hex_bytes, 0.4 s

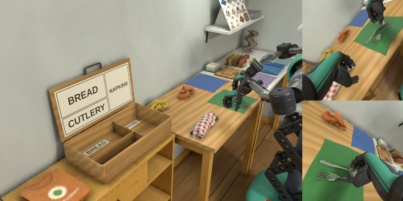R 574 835 1720, 1 100 -6, -56 6 83, 30, tips 15 25 125, 21 69 125, 4 69 125, -13 72 121, -16 30 81. L 474 812 1461, 1 100 0, 51 -1 -86, 31, tips 15 -24 124, 21 -70 125, 4 -70 125, -13 -71 122, -28 -73 109. Base. Camera 1712, 0 46 89, 100 0 0

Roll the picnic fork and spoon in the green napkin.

5B371181478F7D2506B008008008008008008008008008008008008007FF7FE7DCAD16F18908097F975BABF800800800800800800800800800800800800800800800800800800
